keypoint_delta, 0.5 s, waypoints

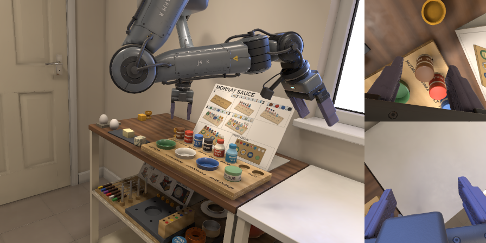R 370 158 718, 61 79 9, 26 -8 -96, 94. L 20 328 1231, 0 100 0, 100 0 6, 63. Base. Camera 453, 2 27 96, 100 -9 0

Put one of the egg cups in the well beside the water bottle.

R500500500501500499501499499 L411509680500501499500501499 B500500500
